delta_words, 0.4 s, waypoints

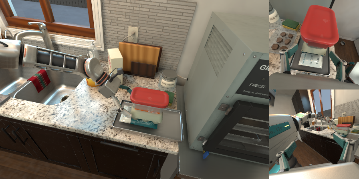R 108 305 -174, -65 7 76, 76 -1 65, 144. L 25 511 478, 73 67 -14, -19 0 -98, 127. Camera 601, 4 65 76, 100 -7 0

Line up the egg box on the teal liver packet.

R right 0 open 1 L right 32 down 31 near 7 tipaway 0 close 3
